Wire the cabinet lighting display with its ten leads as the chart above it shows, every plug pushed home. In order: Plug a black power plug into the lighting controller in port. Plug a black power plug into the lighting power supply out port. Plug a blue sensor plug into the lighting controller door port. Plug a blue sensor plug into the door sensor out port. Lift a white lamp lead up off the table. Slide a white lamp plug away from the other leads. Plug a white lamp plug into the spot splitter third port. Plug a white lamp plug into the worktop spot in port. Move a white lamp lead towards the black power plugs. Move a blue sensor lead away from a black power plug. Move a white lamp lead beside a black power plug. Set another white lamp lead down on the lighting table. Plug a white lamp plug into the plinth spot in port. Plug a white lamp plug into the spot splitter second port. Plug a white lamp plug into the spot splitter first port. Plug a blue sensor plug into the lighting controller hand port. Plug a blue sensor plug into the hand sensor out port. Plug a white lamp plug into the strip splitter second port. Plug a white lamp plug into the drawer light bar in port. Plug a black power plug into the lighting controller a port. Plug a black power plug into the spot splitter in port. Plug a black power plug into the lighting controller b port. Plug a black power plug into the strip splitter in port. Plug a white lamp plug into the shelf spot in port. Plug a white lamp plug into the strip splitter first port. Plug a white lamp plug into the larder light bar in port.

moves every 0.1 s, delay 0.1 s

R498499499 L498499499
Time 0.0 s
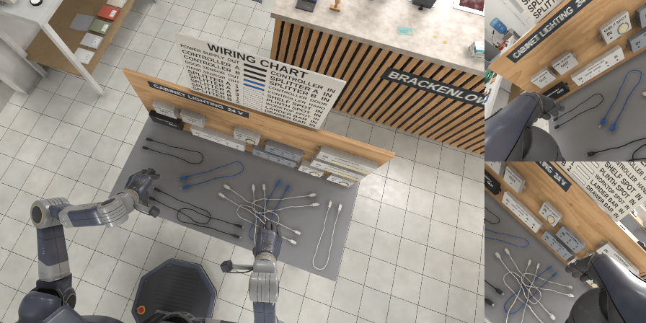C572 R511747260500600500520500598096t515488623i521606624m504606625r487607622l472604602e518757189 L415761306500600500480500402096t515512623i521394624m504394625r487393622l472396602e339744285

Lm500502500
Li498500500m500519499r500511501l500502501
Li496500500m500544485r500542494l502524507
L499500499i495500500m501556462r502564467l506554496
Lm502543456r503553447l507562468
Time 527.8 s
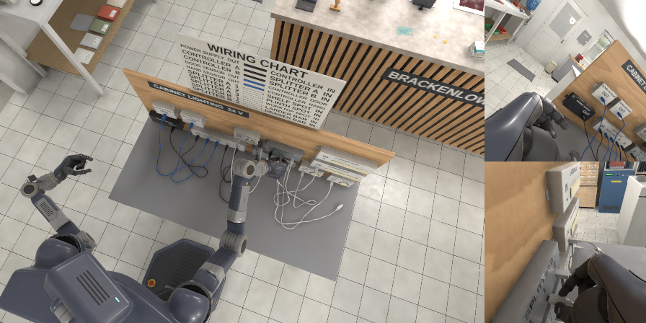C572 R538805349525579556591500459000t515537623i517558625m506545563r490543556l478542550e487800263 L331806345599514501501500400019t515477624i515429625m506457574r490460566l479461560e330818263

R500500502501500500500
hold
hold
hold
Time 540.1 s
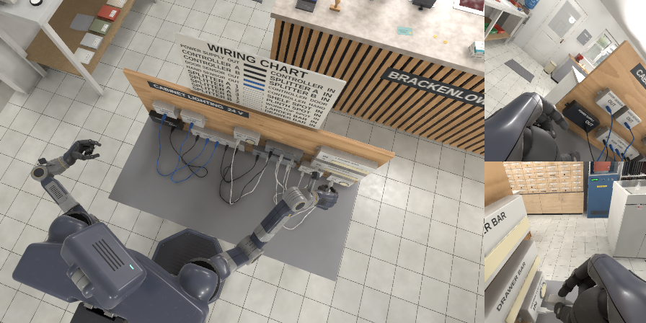C572 R582793318529576558590500456000t515537623i518558625m507545563r490543556l478542550e504808257 L338806362599514500500500400019t515477624i515429625m506457574r490460566l479461560e336818279

R477461518500489501500
R482468520500491501500t505519493i501479491
R491479521500494500500t505511497i500487495m500500499
R498490520500496500500t505508498i498490496
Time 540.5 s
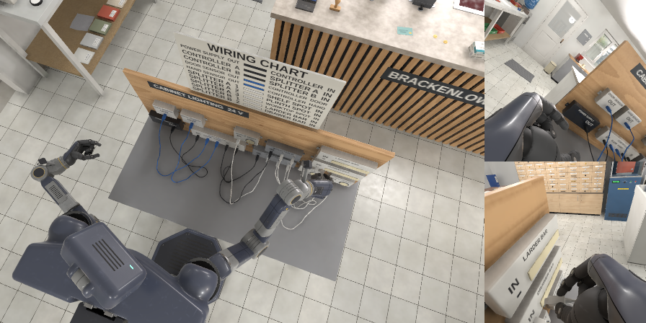C572 R574780327521577561595500468000t514537623i522557625m507545563r490543556l478542550e509801263 L338806362599514500500500400019t515477624i515429625m506457574r490460566l479461560e336818279

R503497516i495490496
R503500510t505511497i498491497
Rm500500501
hold
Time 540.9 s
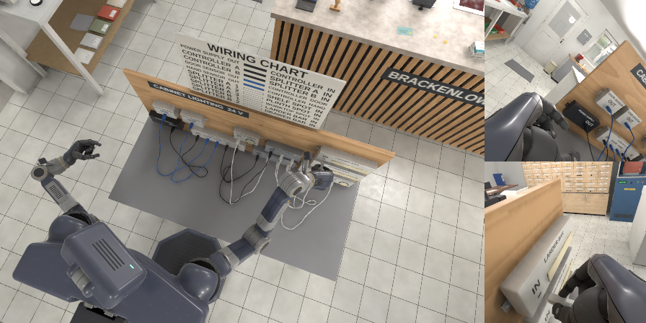C572 R575779333520577561595500469001t518535624i516558625m507545562r490543556l478542550e509799266 L338806363599515500500500400019t515477624i515429625m506457574r490460566l479461560e336818279

Rt500510496
hold
hold
hold
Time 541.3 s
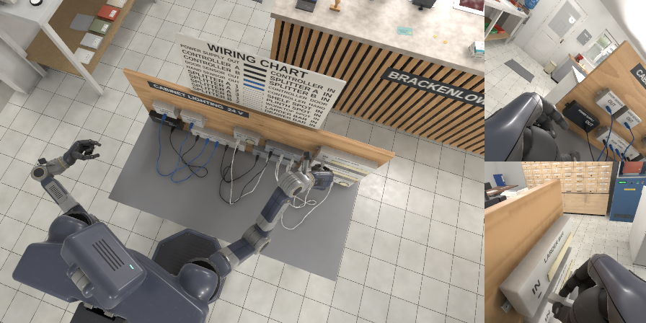C572 R575779332520577561595500469001t518536624i516559625m507545563r490543556l478542550e509799266 L338806362599515500500500400019t515477624i515429625m506457574r490460566l479461560e336818279

R500499499
hold
hold
Rt500509498i502489496
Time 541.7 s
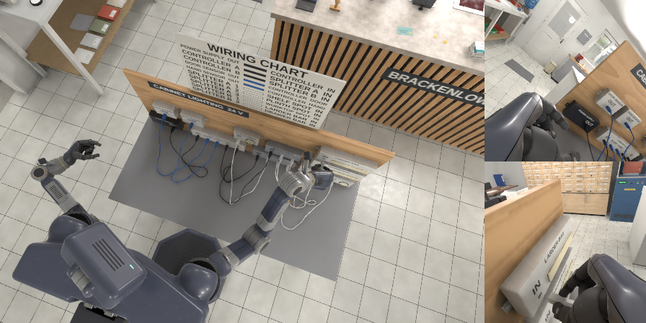C572 R575779333520577561595500469001t518536623i516559625m507545563r490543556l478542550e510799266 L338806362599515500500500400019t515477624i515429625m506457574r490460566l479461560e336818279

hold
hold
hold
hold
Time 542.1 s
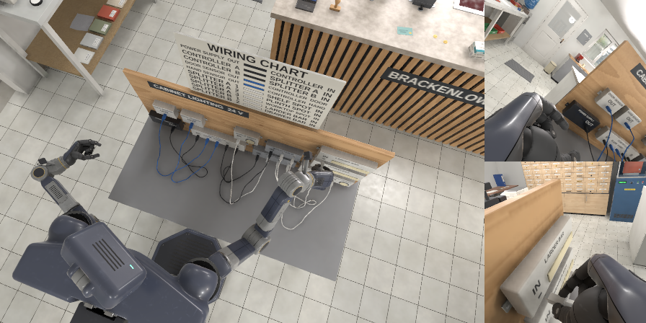C572 R575779333520577561595500469002t517535624i516558625m507545563r490543556l478542550e510799266 L338806362599515500500500400019t515477624i515429625m506457574r490460566l479461560e336818279

Rt500511496
R501500501498498498500
R501500502495496496500
R501499503493495496500
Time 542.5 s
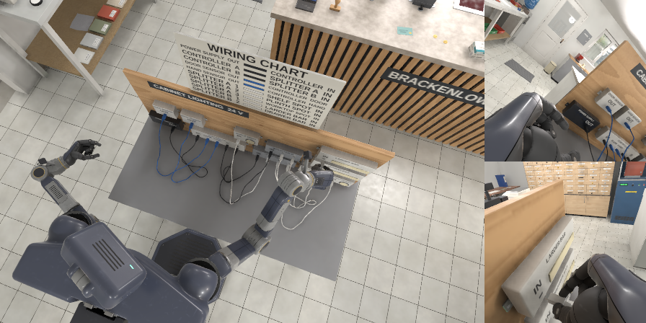C572 R575779333520578559596496472001t517535624i516558625m507545563r490543556l478542550e510798265 L338806362599515500500500400019t515477624i515429625m506457574r490460566l479461560e336818279

R501499503494496496500
R501499503497498497500
R501500502499499499500
R501500501
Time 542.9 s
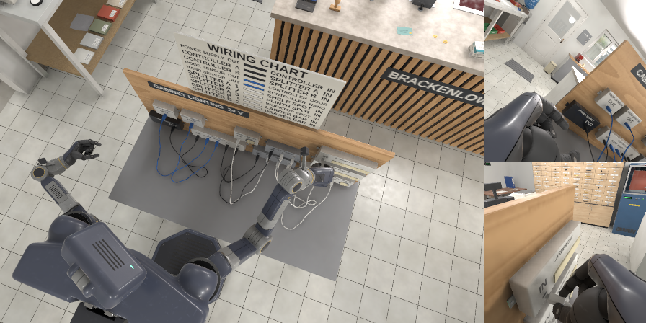C572 R576779335521581555597491477001t517535624i516558625m507545563r490543556l478542550e511797266 L338806362599515500500500400019t515477624i515429625m506457574r490460566l479461560e336818279

R500500501
R500499502
R500499502500501500500
R500500503t501512496i502487495
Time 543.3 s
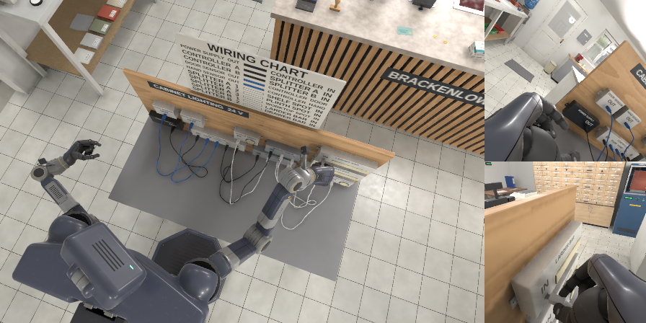C572 R576779335521581555597491476001t516535624i516558625m507545563r490543556l478542550e511797266 L338806362599514500500500400019t515477624i515429625m506457574r490460566l479461560e336818279

R499500504500501500500t502515495i503484494
R499500503t502518494i503482493
Rt504520492i504480491
Rt504522491i504477489
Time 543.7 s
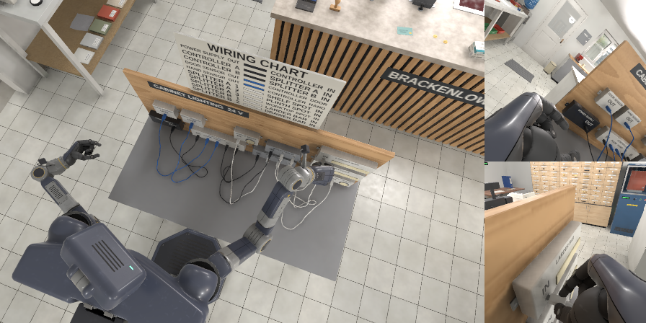C572 R576779336522581554596491475001t515536624i517558625m507545563r490543556l478542550e511796267 L338806362599514500500500400019t515477624i515429625m506457574r490460566l479461560e336818279

Rt504523490i503476488
Rt505522491i499476488
Rt507522491
hold
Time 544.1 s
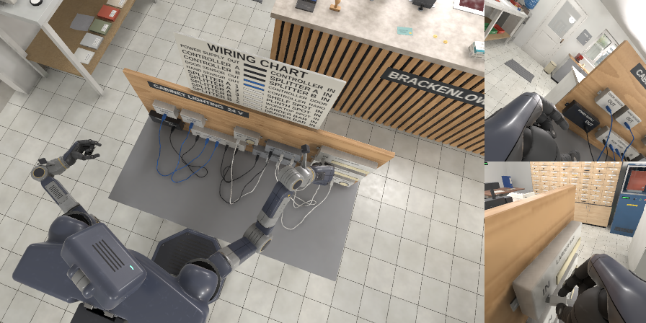C572 R576779336522581554596491475000t513537623i517558625m507545563r490543556l478542550e511796267 L338806362599515500500500400019t515477624i515429625m506457574r490460566l479461560e336818279

hold
hold
R499501502500500500500t508523491
hold
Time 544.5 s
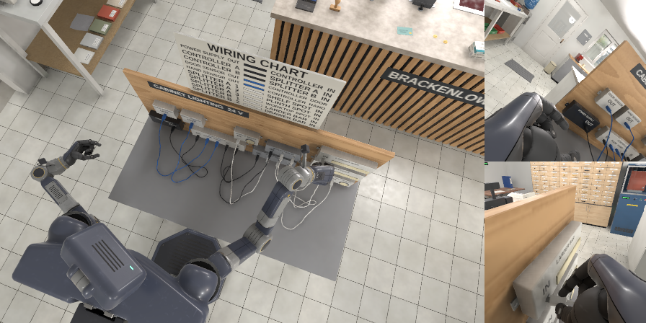C572 R576779336522581554596491474000t513536623i517558625m507545563r490543556l478542550e511796267 L338806362599515500500500400019t515477624i515429625m506457574r490460566l479461560e336818279

hold
R499500502
Rt509523490i503477489
hold
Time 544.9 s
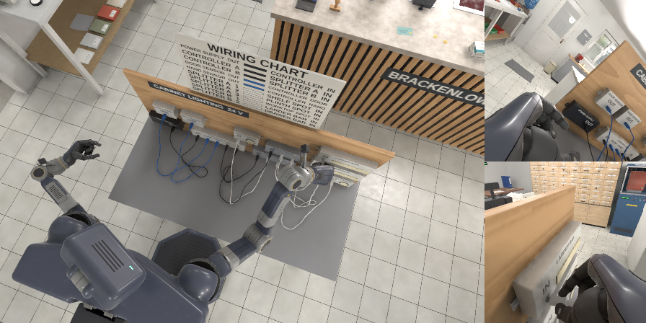C572 R576779336522581554596491474000t513536623i517558625m507545563r490543556l478542550e511796267 L338806362599514500500500400019t515477624i515429625m506457574r490460566l479461560e336818279

hold
hold
hold
R499500502
R500500498501498500500t509522490i502476488
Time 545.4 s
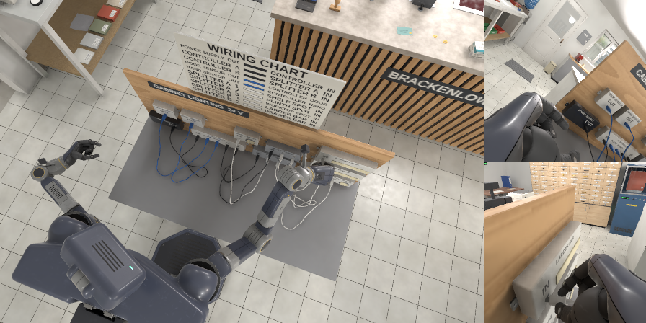C572 R576779336522581554596491474000t514537623i518558625m507545563r490543556l478542550e511796267 L338806362599515500500500400019t515477624i515429625m506457574r490460566l479461560e336818279

R501500494
R502500495500499500500
R501499498t506516494i501484493
R501499500t503509498i500491497m500500499
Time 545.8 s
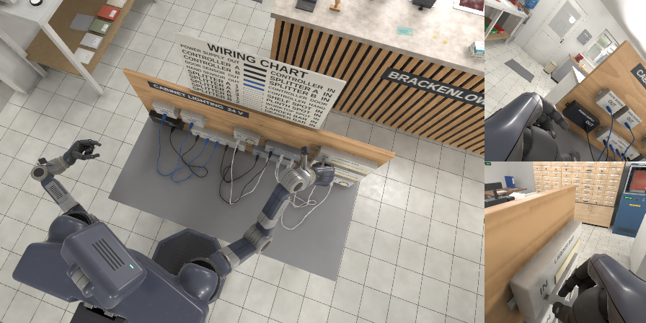C572 R576779335521581555597491477001t518535623i517557625m507545563r490543556l478542550e511797266 L338806363599515500500500400019t515477624i515429625m506457574r490460566l479461560e336818279

R501499502t503511497i501490497
R501499503500501500500t500510497i501492497
R500500504500502500500t502514496i502489496
Rt502516494i502486494m500500501
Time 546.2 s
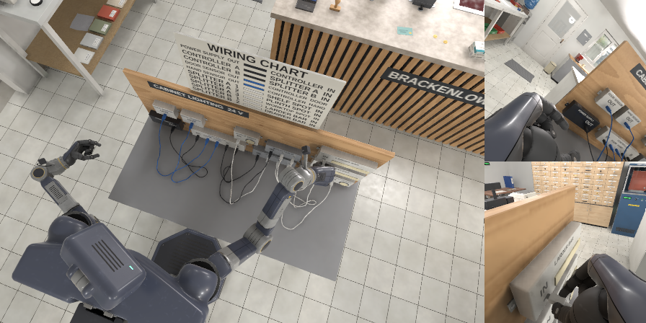C572 R577779335522581554596491475001t517535624i516558625m507545562r490543556l478542550e511796267 L338806362599514500500500400019t515477624i515429625m506457574r490460566l479461560e336818279

Rt504518493i503483493
Rt504521492i504481492
Rt504523491i504478491
Rt504524490i504477489
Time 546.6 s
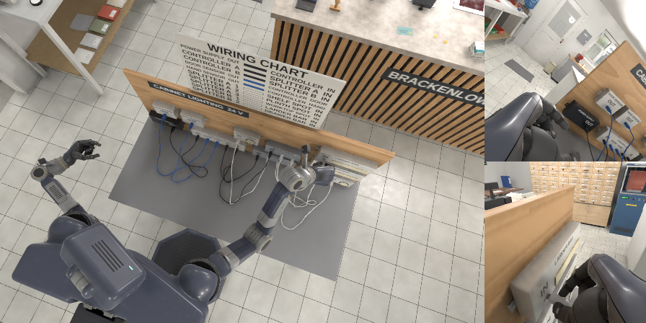C572 R577779335522581554596491474001t517536624i519558625m507545563r490543556l478542550e511796267 L338806362599514500500500400019t515477624i515429625m506457574r490460566l479461560e336818280

R497501501501498500500i502476488
R495501498500497500500i503477489e501503494
R497500497500498500500
R499499498t501521492i503481492
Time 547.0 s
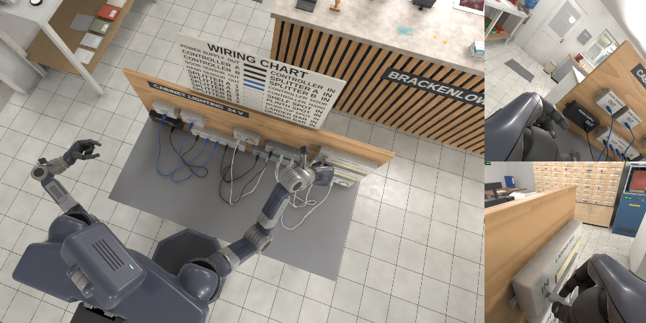C572 R576779335521581555597491477001t519536624i517557625m507545563r490543556l478542550e511797265 L338806363599515500500500400019t515477624i515429625m506457574r490460566l479461560e336818279

R500499501t500513496i501488495m500500499
R500499503500501500500t499509497i501491497
R500500503t500511496i502490496
R500500504500501500500t500514495i502487495
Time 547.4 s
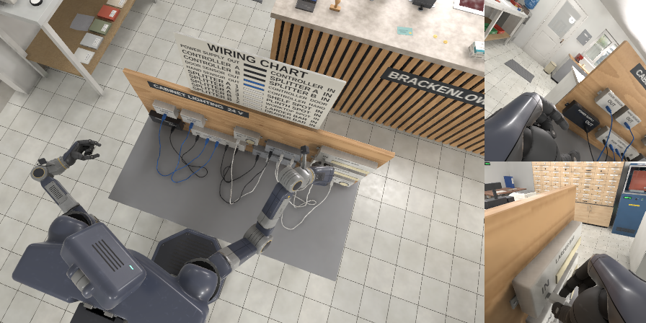C572 R576779336521581555597491476001t518535624i516558625m507545562r490543556l478542550e511796266 L338806362599514500500500400019t515477624i515429625m506457574r490460566l479461560e336818279

Rt501517494i503484494
Rt502519493i503481493
Rt503521492i504479491m500500501
Rt503524490i505477489
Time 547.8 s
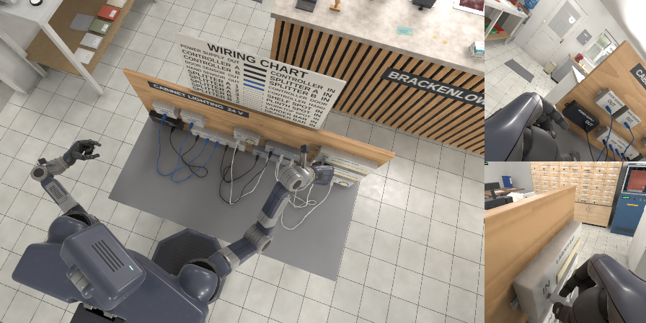C572 R576779336522581554596491475001t517536624i516558625m507545562r490543556l478542550e511796267 L338806362599514500500500400019t515477624i515429625m506457574r490460566l479461560e336818279

hold
hold
R499501504500501500500t502524490
R499501505501502500500
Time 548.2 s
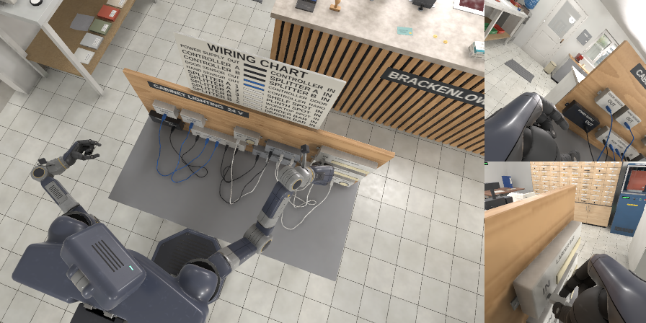C572 R576779336522581554596491474001t517536624i516557624m507545563r490543556l478542550e511796267 L338806362599514500500500400019t515477624i515429625m506457574r490460566l479461560e336818279

R499501506501502499500
R499501507
R500501507500500500500
hold
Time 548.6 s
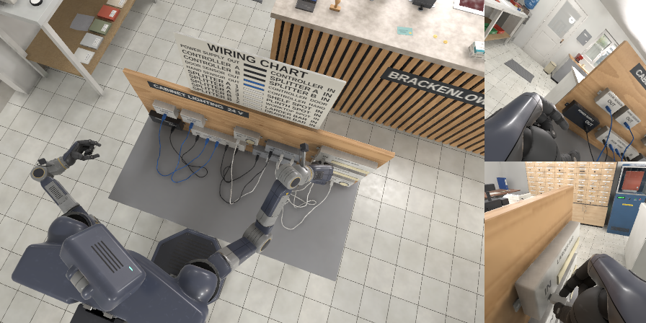C572 R576779337524581554595491471001t516536624i516558624m507545563r490543556l478542550e511796268 L338806362599514500500500400019t515477624i515429625m506457574r490460566l479461560e336818280

R499502505
hold
Rt504526489i505474488
R500501505501498500500t505528487i506473486
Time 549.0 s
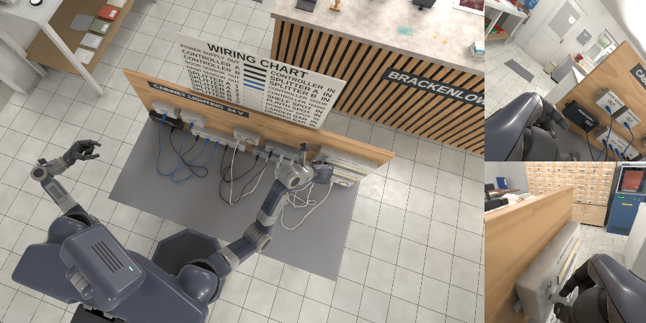C572 R576779337524581554595491471000t516536624i516558624m507545563r490543556l478542550e511796268 L338806362599514500500500400019t515477624i515429625m506457574r490460566l479461560e336818280

Ri506472486
R500503506501498499500
R500505507
R500503507500499500500
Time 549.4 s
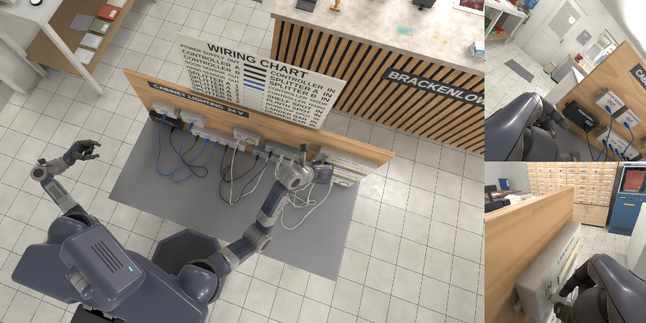C572 R576779337524580555596490472000t516536623i516558624m507545563r490543556l478542550e511796267 L338806362599514500500500400019t515477624i515429625m506457574r490460566l479461560e336818280

R500500508
R500501508
R500504508
hold
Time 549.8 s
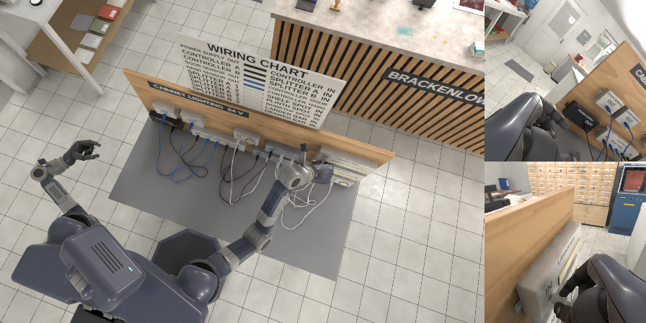C572 R576779337524580555596491472000t516536623i516558624m507545563r490543556l478542550e511796268 L338806362599514500500500400019t515477624i515429625m506457574r490460566l479461560e336818280

R500503509
hold
Rt504528487
hold
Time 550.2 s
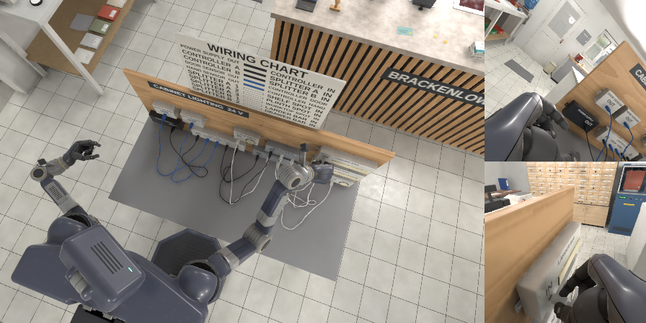C572 R576779337524580555596491472000t515537623i516558625m507545563r490543556l478542550e511796268 L338806362599514500500500400019t515477624i515429625m506457574r490460566l479461560e336818280

hold
R500502508501498499500
R501502508502498499500
R501504509
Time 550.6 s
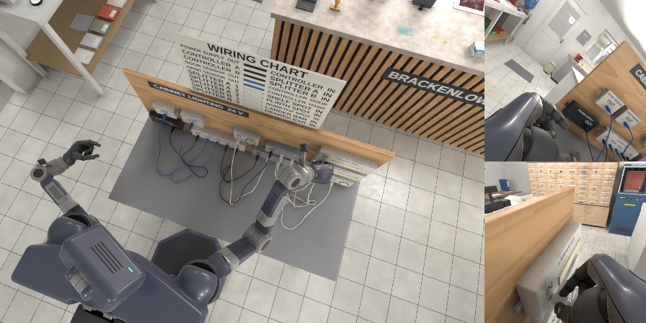C572 R576779337524579556596490472000t515537623i516558625m507545563r490543556l478542550e511796267 L338806362599514500500500400019t515477624i515429625m506457574r490460566l479461560e336818280

R500506509
R500504509
R500501509
R500502510
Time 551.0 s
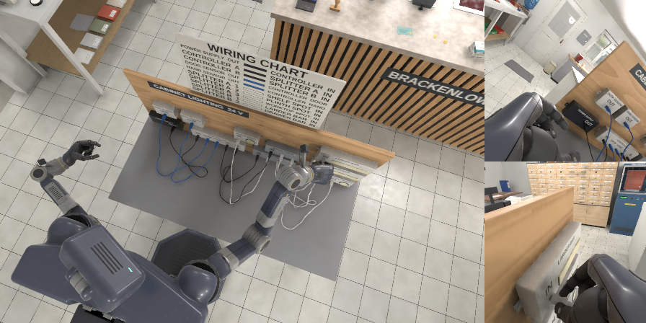C572 R576779337524579556596490472000t514537623i516558625m507545563r490543556l478542550e510796267 L338806362599514500500500400019t515477624i515429625m506457574r490460566l479461560e336818280

R499504509
R499503507
hold
R499502508
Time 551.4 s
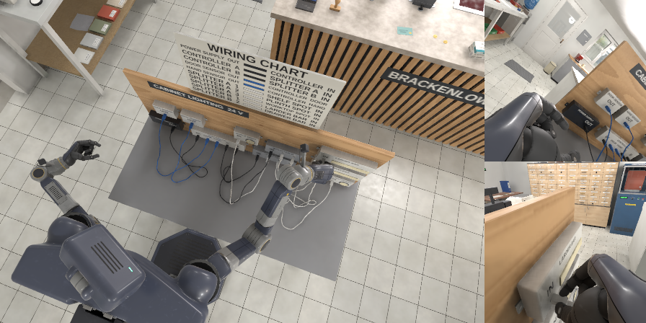C572 R576779338524579556596490472000t514537623i516558625m507545563r490543556l478542550e510796267 L338806362599514500500500400019t515477624i515429625m506457574r490460566l479461560e336818280

hold
hold
R500501504
R501500502t503521491i504478490
